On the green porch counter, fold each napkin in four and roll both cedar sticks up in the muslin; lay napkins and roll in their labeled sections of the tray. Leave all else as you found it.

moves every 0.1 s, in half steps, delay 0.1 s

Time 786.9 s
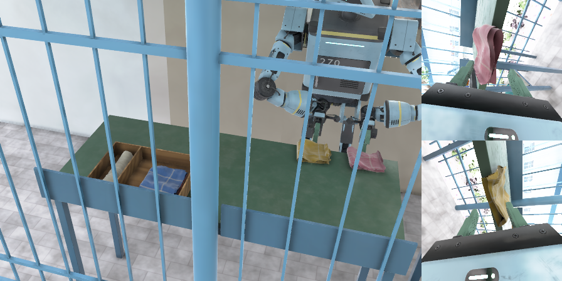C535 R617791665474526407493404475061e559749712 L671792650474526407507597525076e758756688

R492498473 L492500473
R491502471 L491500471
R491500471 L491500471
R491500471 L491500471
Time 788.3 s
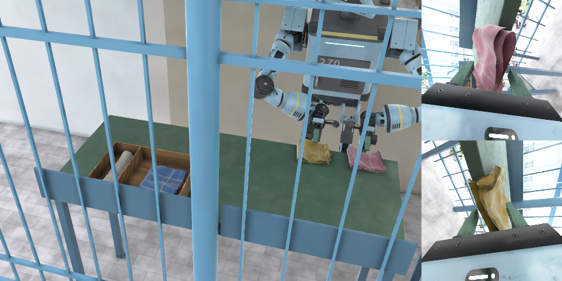C535 R614791653474526407493404475061e557746711 L668792638474526407507597525074e755754684

L499496496500500500493
R500498498 L500496498
R500498500500500500491 L500496498500500500490
L500496498
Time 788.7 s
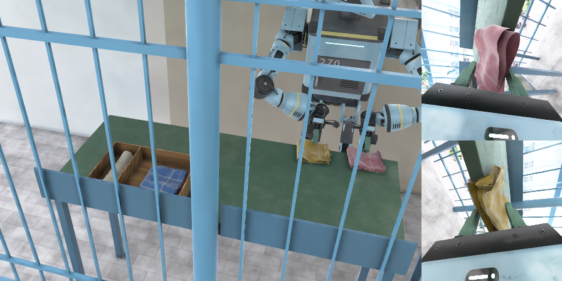C535 R614790653474526407493403475057e557746711 L668791638474526407507597525066e755754683

R500500500500500500493 L500498500500500498490
L500498502
R500498500500500500493 L500498502500500500490
L500498502
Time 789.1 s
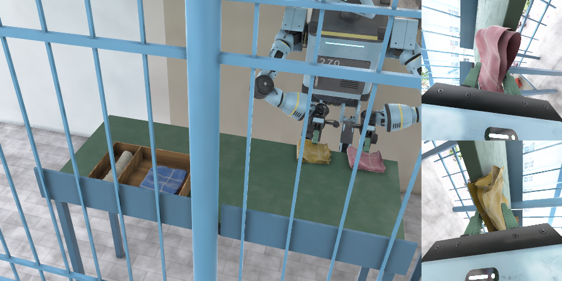C535 R614790653474526407493403475041e557746711 L667790638474526407507596525046e755754683

R500500502500500500493 L500498502500500500493
hold
R500500502500500500494 L500500502500500500492
L502498502
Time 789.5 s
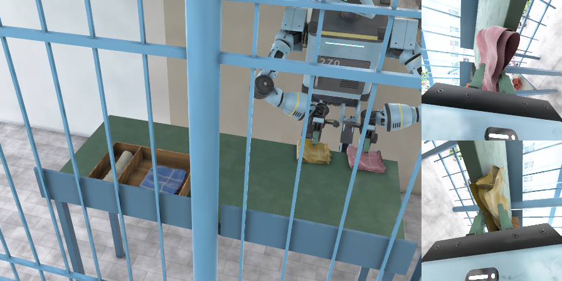C535 R614790653474526407493403475027e557746711 L667790638474526407507596525029e755754683

R500500502500500500490 L502498502500500500493
R500500502500500500490 L500500502
R500500502500500500503 L500500502
L500500502
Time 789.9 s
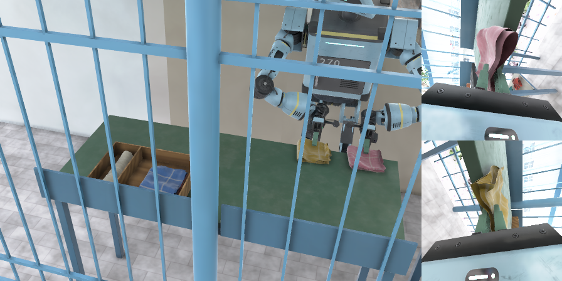C535 R614790653474526407493403475011e557746711 L668789638474526407507597525014e756753683

hold
hold
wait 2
R500500500500500500493 L500500500500500500493
R500500500500500500493 L500500500500500500493
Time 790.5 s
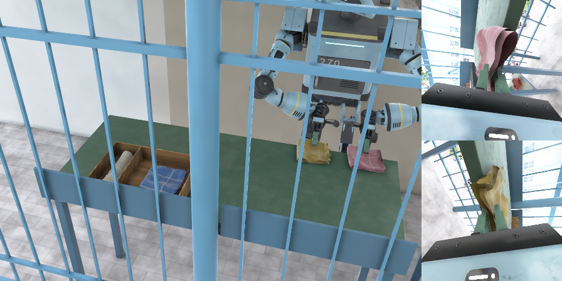C535 R614790654474526407493403475014e557746711 L668790639474526407507597525012e756754683

R500500500500500500493 L500500500500500500495
L500500500500500500495
R500502500500500500495
hold
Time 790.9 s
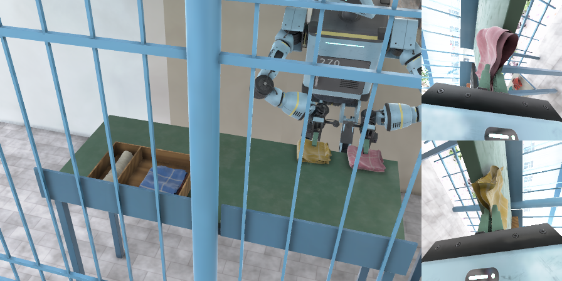C535 R614789653474526407493403475003e557746711 L668789639474526407507597525008e756754683

hold
hold
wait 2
R500494500e499488494 L500490498
R500484498 L499480496
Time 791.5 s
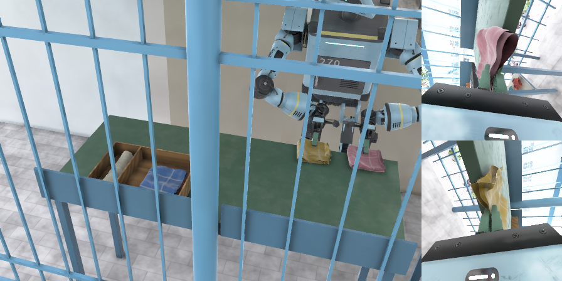C535 R614789653474525407493403476003e557746711 L668790639474526407507597525008e756754683

R499476496504498499500 L499472494500498502500
R499472494 L499472494
R499468492502500500500 L499468492500500500500
R496468490504500499500 L497468492504500499500
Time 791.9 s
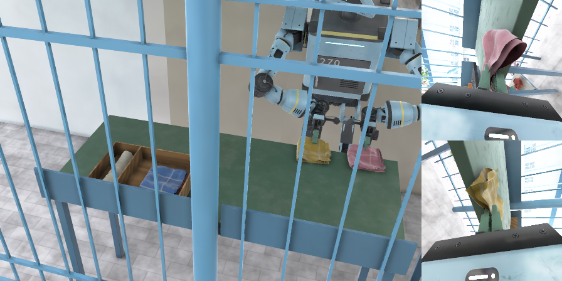C535 R614785653475527407493404474003e556743710 L668784638475526407506597525008e756752682

R496470490504500499500 L496470490504500499500
R496472490504500499500 L496474490504500499500
R498476490504500499500 L498476490504500497500
R498478490504500499500 L498478490504500499500e500484486
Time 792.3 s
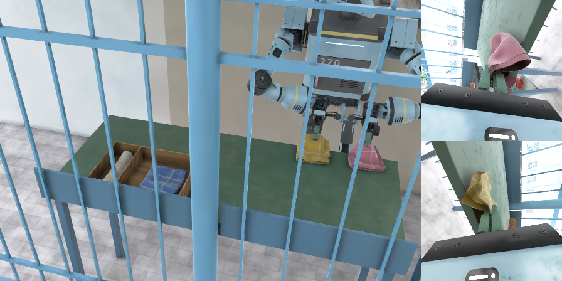C535 R613779651475530408493405471003e554739709 L667778636475529408507596528008e757749681

R499488494
L500496498
hold
hold
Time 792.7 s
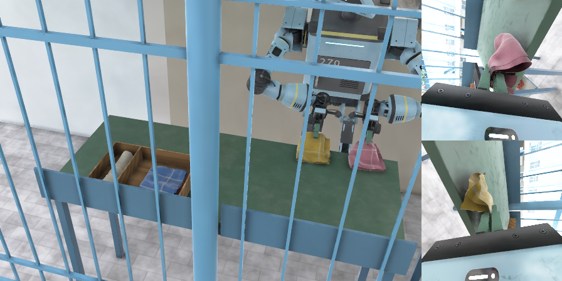C535 R613776649475532409492405469003e553737709 L667775634475531408507595530008e757747679

hold
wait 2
R497494492508502497500 L499494494508500497500
R496486486514502496500e493476493 L496486486514500496500
R495480483517500495500 L493480483517500495500
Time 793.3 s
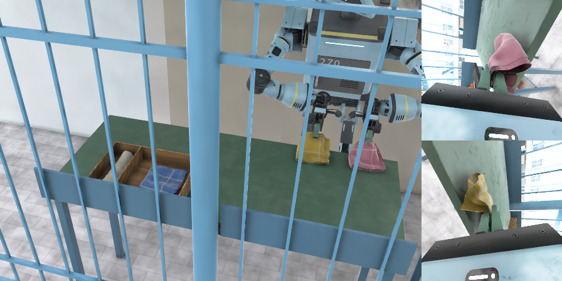C535 R613775648475535410491406466003e553737708 L667774634475534409509594533008e757747678

R496482485517500495500 L495482483519500495500
R495480483519500493500 L495482483519500493500
R495478483521500493500 L495478483519500493500
R493476481521500495500 L495476483521500495500
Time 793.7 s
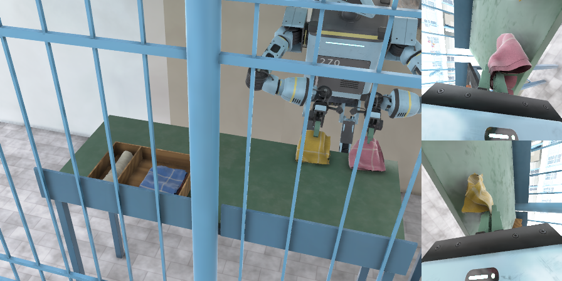C535 R612770645477548416487412453003e550731707 L666770630477547415512588546008e755742674

R493476481523500494500 L495476481523500494500
R495474479525500492500 L495474479525500494500
R495474479525500492500 L495474479527500492500
R495474479525500492500 L493474479527500492500
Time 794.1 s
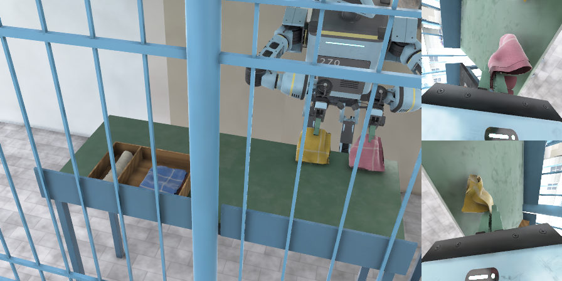C535 R611765640479564426483423439003e549725706 L665764626479563425516578561008e753736670

R495474481527500492500 L493472481525500492500
R495472483527500494500e504464487 L495470483525500494500
R496470485525500494500e506464487 L496470485525500494500
R496466485521500493500 L496468486523500494500
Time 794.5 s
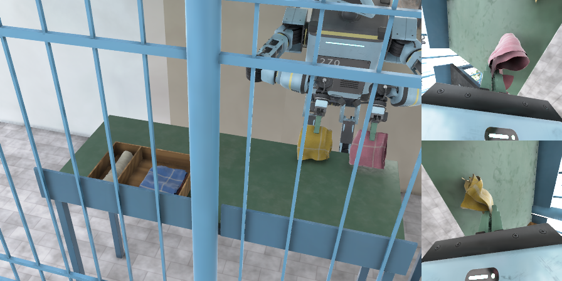C535 R610759636483578440480437425003e549718704 L663758622483577439520564574004e749729665

R496466486519500493500 L496468488519500495500
R496466490515500496500 L498466490515500496500
R499466492514500496500 L498466490514500496500
R499468492512500498500 L499468492512500496500
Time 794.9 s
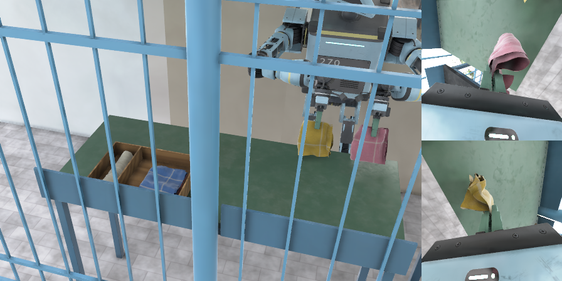C535 R609752634487586451478449417003e550712702 L663751619486585450522552583004e744723661

R499466492512500498500 L499468492512500496500e486472488
R497470494512502496500 L499468494512500496500
R497470494510502496500 L497470496510500496500
R500482498506500499500 L498482498
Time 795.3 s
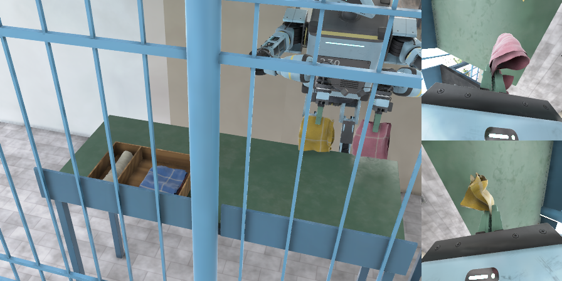C535 R609745632488590458476457413003e552708700 L662744618488590458523544587004e741718659

R500494500 L500494498502500500500
hold
hold
hold
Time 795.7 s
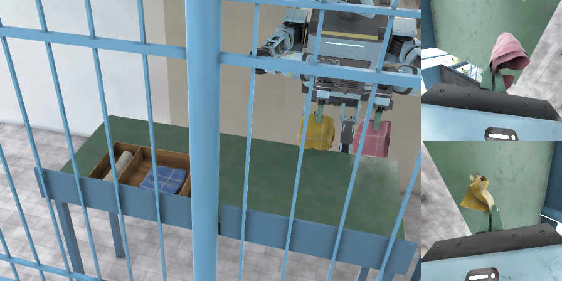C535 R609743632488591460476458412003e553707699 L662743618488591459524542587004e740716658

hold
hold
hold
hold
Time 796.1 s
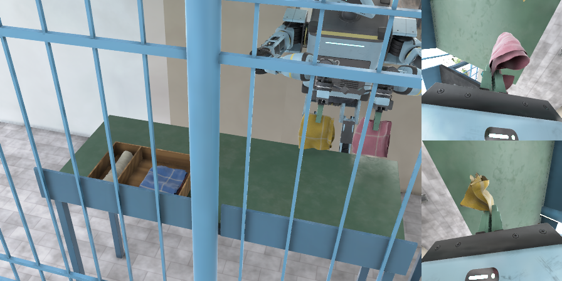C535 R608743632488591460476458412003e553707699 L662743618488591459524543587004e740716658

hold
hold
hold
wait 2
R500488498 L500488500
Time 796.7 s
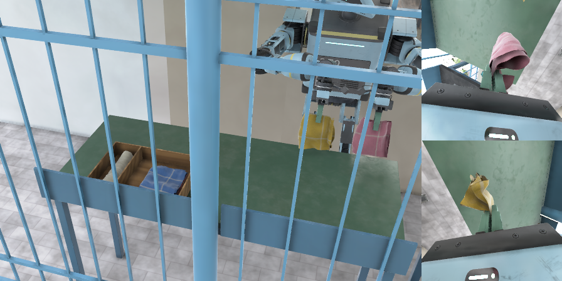C535 R608743632488591460476458412003e553707699 L662743618488591459524543587004e740716658

R500474498 L500474498
R500464498 L500464498498500500500
R500466498498500500500 L500464498
R500466498 L500466498498500500500
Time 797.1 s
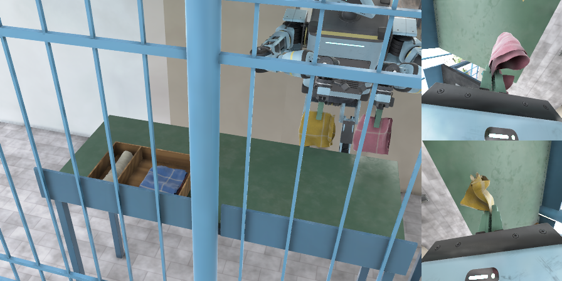C535 R608739632488591460476458412003e554705699 L662738617488590459523543587004e739714657

R500470498 L500470498
R500482498 L500482498
hold
hold
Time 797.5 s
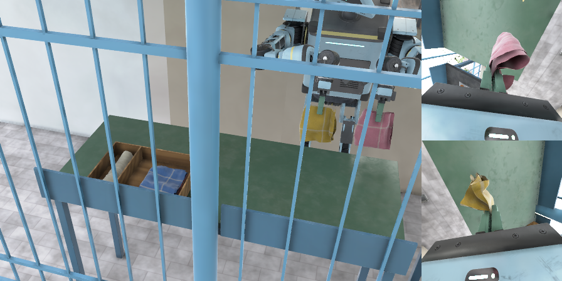C535 R608733631488590459476457413003e554702698 L662732617488590458524544587004e738711657

hold
hold
hold
B501498500
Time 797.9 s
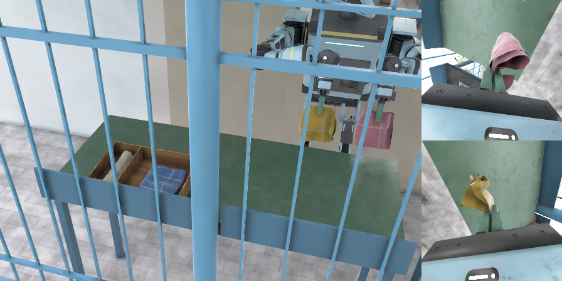C535 R608733631488590459476457413003e554702698 L662732617488590458523544587004e738711657

B502496500
B503494500
B503491500
B504489500
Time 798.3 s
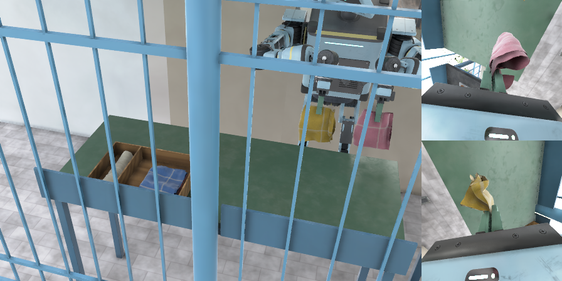C535 R607733631488590459476457413003e552702698 L661732617488590458523544587004e737711656

B505487500
B507485500
B508483500
B508481500
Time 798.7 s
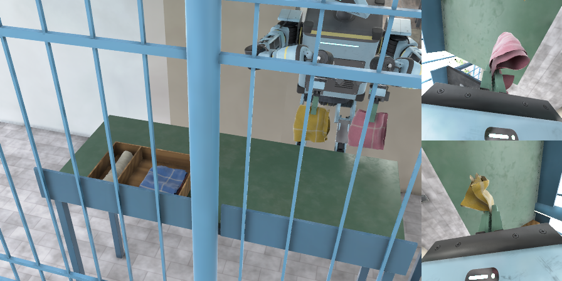C535 R601733630488590459476457413003e547702697 L655732616488590458523544587004e731711656

B509478500
B510476500
B510475500
B511473500
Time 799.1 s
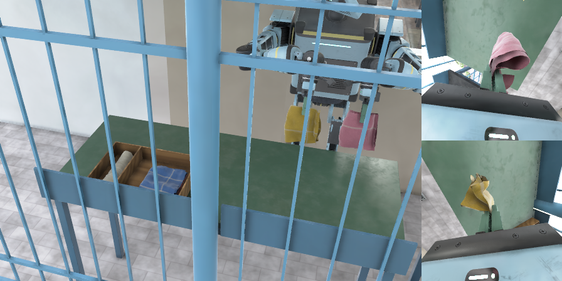C535 R591733629488590459476457413003e537702696 L645732615488590458523544587004e721711654

B512471500
B513470500
B513468499
B514467499
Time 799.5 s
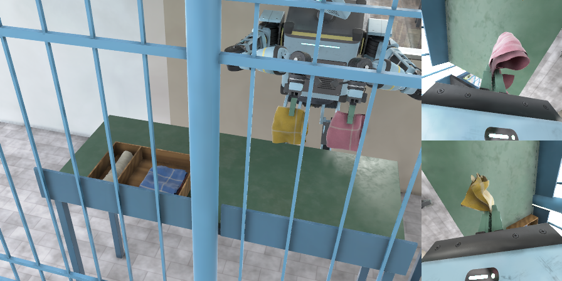C535 R578733627488590459476457413003e523702694 L632732613488590458523544587004e708711653

B514466500
B515465500
B516463500
B516462500
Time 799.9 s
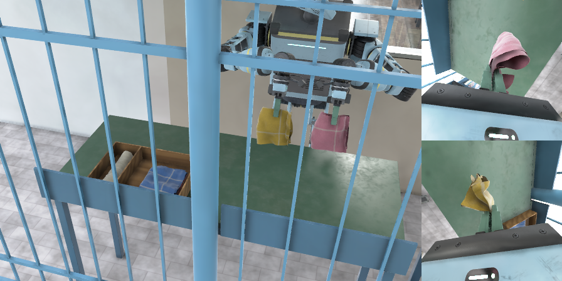C535 R562733625488590459476457413003e507702692 L616732611488590458524544587004e692711651

B516461500
B516461500
B516461500
B517460500
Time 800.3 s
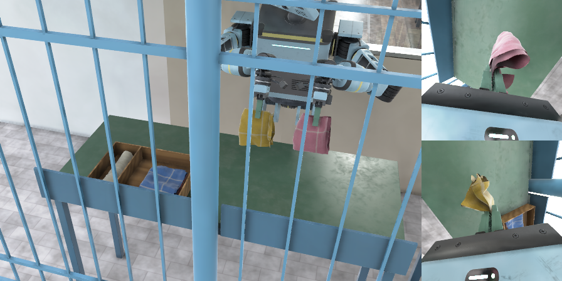C535 R543733623488590459476457413003e490702690 L597732609488590458524544587004e674711648

B517460500
B517459500
B517459499
B517459499
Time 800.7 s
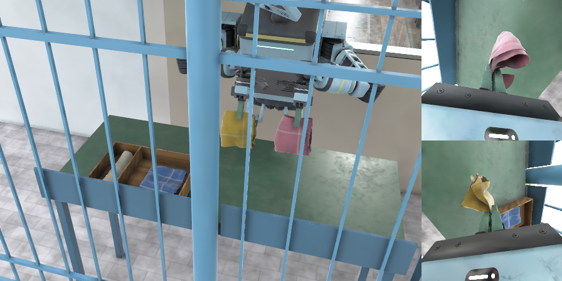C535 R525733620488590459476457413003e471702688 L579732606488590458524544587004e655711646

B517460500
B517460500
B517461500
B516461500
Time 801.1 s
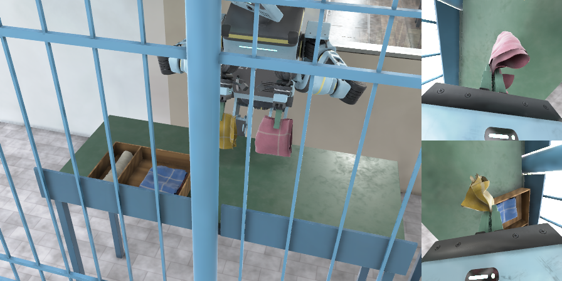C535 R506733618488590459476457413003e452702685 L560732604488590458524544587004e636711643

B516462500
B515463500
B515464500
B515465500
